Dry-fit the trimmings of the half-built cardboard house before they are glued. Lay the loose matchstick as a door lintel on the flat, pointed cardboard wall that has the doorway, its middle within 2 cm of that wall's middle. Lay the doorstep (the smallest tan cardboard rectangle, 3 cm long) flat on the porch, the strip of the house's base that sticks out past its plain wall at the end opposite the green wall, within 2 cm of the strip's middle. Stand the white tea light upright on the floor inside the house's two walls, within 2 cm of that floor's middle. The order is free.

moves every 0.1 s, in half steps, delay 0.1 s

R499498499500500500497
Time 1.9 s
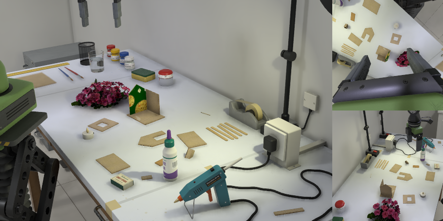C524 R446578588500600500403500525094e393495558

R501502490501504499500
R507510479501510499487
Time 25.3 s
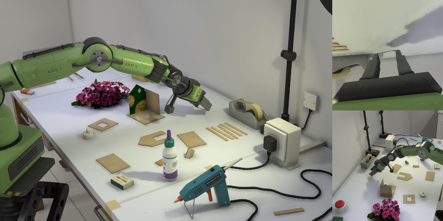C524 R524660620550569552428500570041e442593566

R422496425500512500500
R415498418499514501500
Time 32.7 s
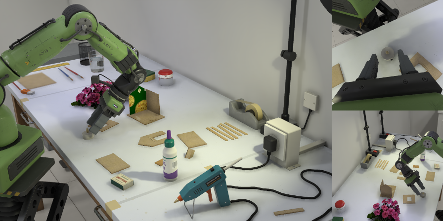C524 R429663584436574482473500596051e432570570

R483514494500500500497
hold
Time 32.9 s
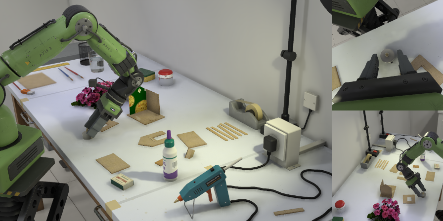C524 R426665584435574482473500596048e432570570

R497500497500500500497
hold
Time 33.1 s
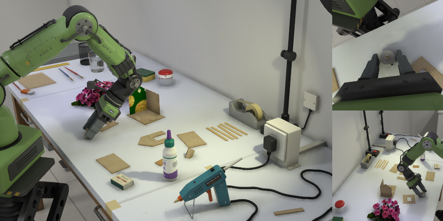C524 R425666583435574482473500596045e432571570

R499498499501500499497
hold
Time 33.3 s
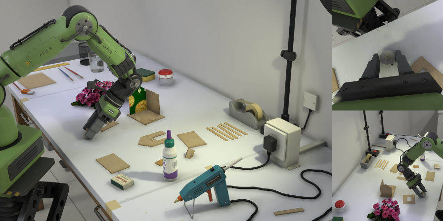C524 R425666583435574482473500596042e432571570

R499498499500500500497
hold
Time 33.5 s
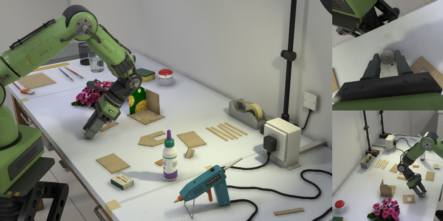C524 R425666583436574482473500596039e432570570

R499498499500500500497
hold
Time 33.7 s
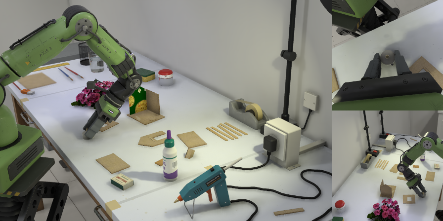C524 R425666583435574482473500596036e432571570

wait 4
R500482500500502500500
R504468501500506500500
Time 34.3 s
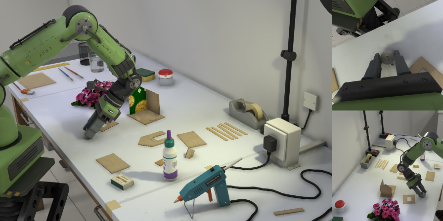C524 R425666583436574482473500596035e432570570

R513462507500516500500
R525464514500530500500
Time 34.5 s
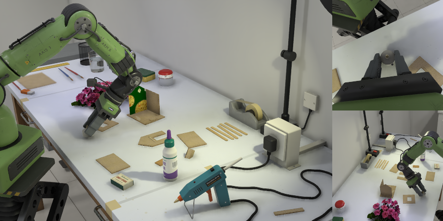C524 R426663584435574483474500597035e432569569

R540474523500544500500
R548484528500556500500
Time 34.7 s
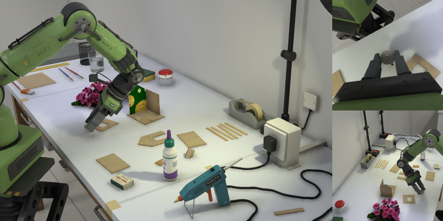C524 R428660585434574489484500599035e433568564

R549492530500560500500
R552494530501562499500
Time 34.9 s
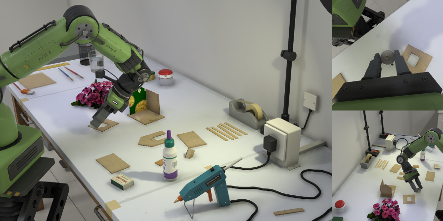C524 R433658588433574502504501600035e436570557

R552494533503562500500
R552494533501562501500
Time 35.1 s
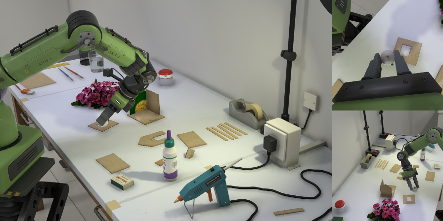C524 R439657592436575517525501597035e439572549

R551494531500562500500
R552494533501562499500
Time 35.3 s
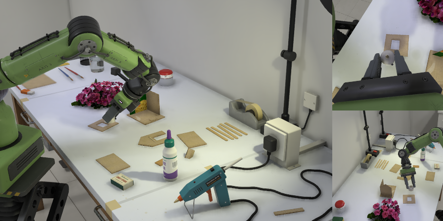C524 R445657595440574531546500589035e440574543

R552494533501562499500
R552494533500560500500
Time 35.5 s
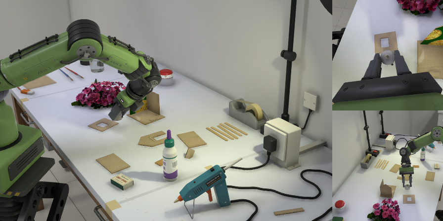C524 R450656599449574543565500576035e441575538

R557494534500556500500
R559494537501552499500
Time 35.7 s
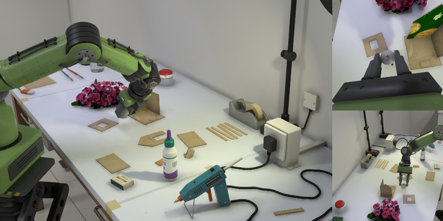C524 R456656602460574553580501560035e441576534

R559494537501540499500
R555496535501524499500
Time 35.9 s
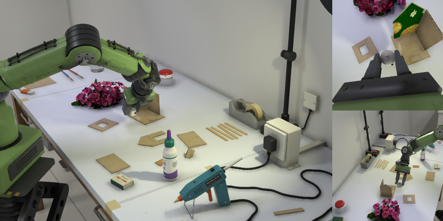C524 R462656606470574560590501544035e441576533

R541498527501512499500
R524498516
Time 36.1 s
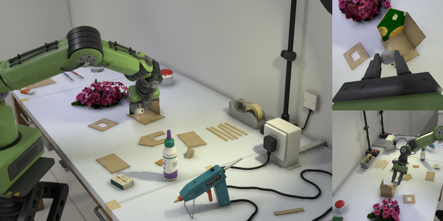C524 R469655610476574563594500535035e442579534

R510496507
R501498501499500499500
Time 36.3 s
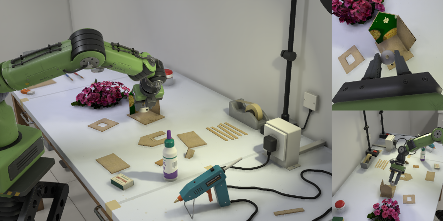C524 R472655612478574564595500533035e443580536

hold
hold
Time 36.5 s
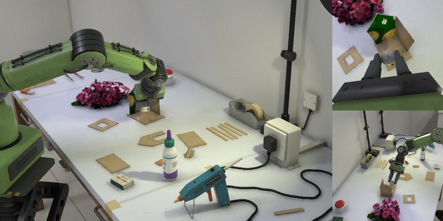C524 R472655612478574563594500533035e443580537

hold
hold
R496504507
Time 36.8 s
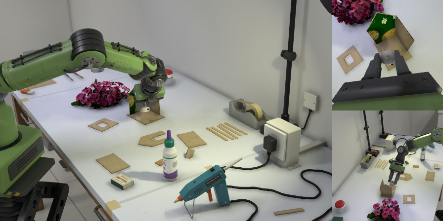C524 R472656612478575563595500533035e443580537

R492512517
R490522527
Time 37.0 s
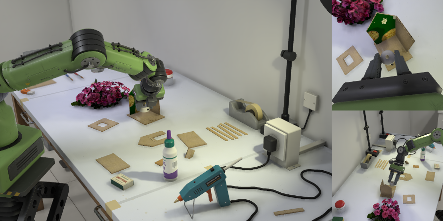C524 R472656613478575563594500533035e443581537

R487528533
R489526528
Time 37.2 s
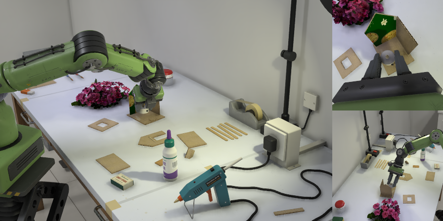C524 R471659616478575563594500533035e443582539

R492520523
R496512513
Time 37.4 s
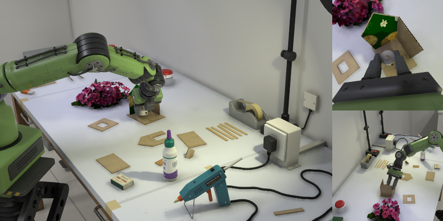C524 R470662619478575563594500533035e444584541

R496510507
R497508503
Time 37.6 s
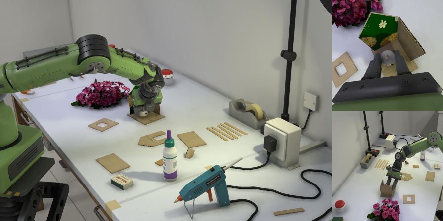C524 R470664621478575563594500533035e444586543

R497506503
hold
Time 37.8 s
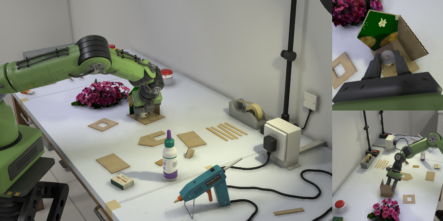C524 R469665621478575563594500533035e445586543

hold
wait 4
R497496497
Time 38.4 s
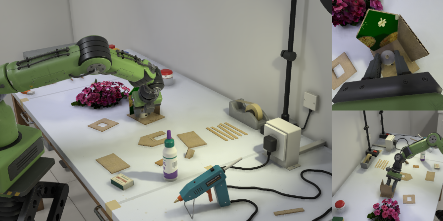C524 R469665621478575563595500533035e445587543

hold
R499496499
hold
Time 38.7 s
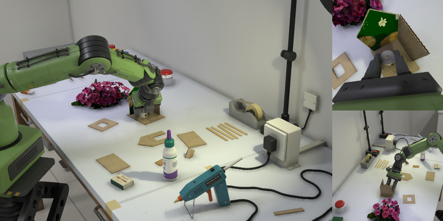C524 R469665621478575563595500533035e445587543

R499498499500500500509
hold
hold
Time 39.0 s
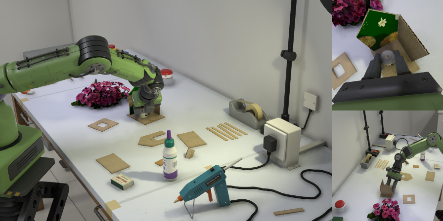C524 R469665621478575563595500533035e445587543

hold
hold
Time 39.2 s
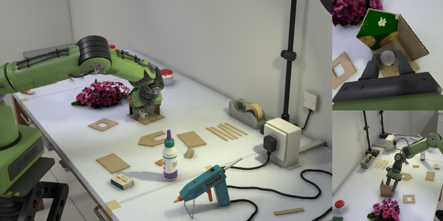C524 R469665621478575563595500533044e445587543

hold
R500484497
R503466494
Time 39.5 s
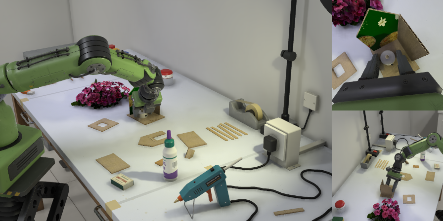C524 R469665621478575563595500533044e445587543

R513444479
R525428463
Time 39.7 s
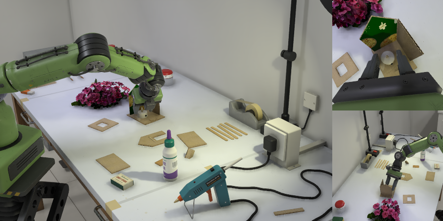C524 R470661620478575563594500533044e444585543

R533418453
R533422453500498500540
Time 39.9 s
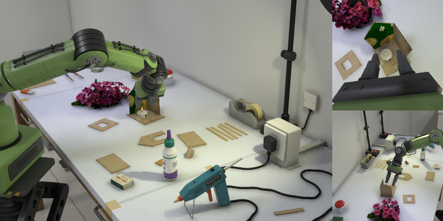C524 R474653616478575563595500532044e443581540

R530438456500498500540
R527458462500500500540
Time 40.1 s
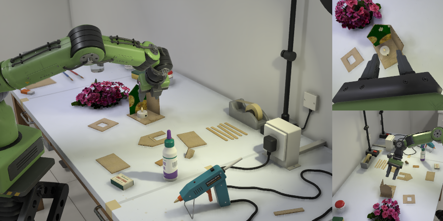C524 R477645611478575563594500533044e442578538

R521478470500500500540
R514492480500500500540
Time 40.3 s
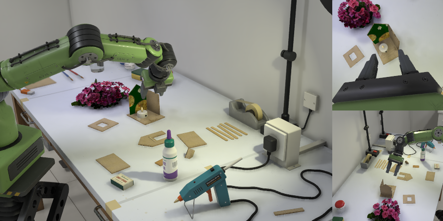C524 R480642607478575563594500533060e441577536

R506498489500500500527
hold
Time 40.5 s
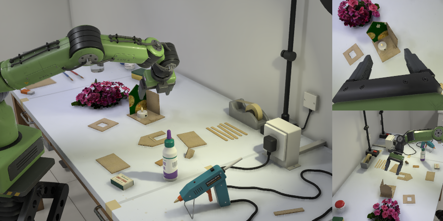C524 R482642605478575563594500533084e442578536

hold
hold
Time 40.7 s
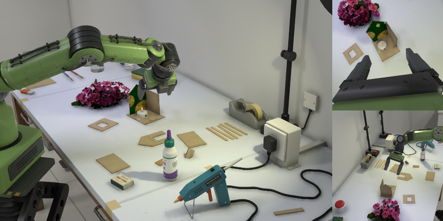C524 R482642605478575563594500533094e442578536

hold
R497498500
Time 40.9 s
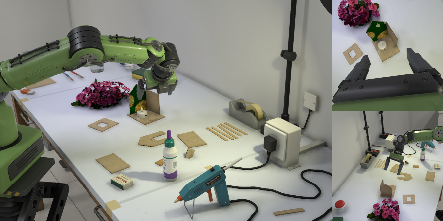C524 R482642605478575563594500533094e442578536

hold
hold
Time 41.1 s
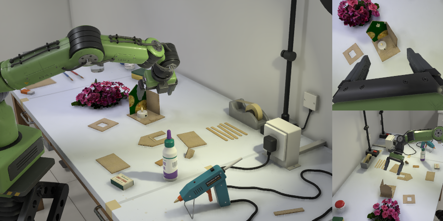C524 R482642605478575563594500533094e442578536

hold
hold
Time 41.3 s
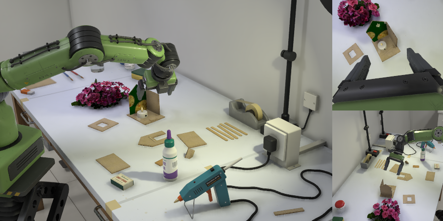C524 R482642605478575563594500533094e442578536

hold
hold
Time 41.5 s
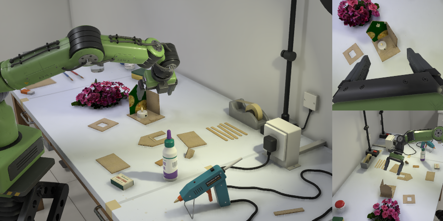C524 R482642605478575563594500533094e442578536

done
